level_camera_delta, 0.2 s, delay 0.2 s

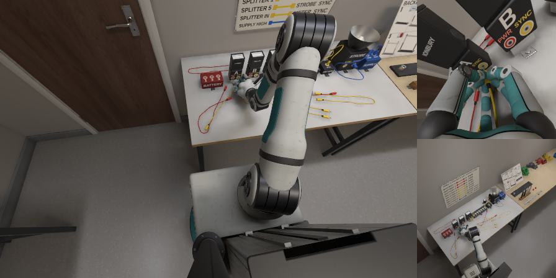R 179 729 723, -22 40 89, -9 90 -42, 7, tips 0 -10 142, 10 -3 141, 9 9 143, -8 9 142, -9 -3 142. Base. Camera 1539, 0 90 44, 100 0 0

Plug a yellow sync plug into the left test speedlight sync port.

R498500508501499500510t500516488i472509474m475476469r523475471l527514474 B500500500
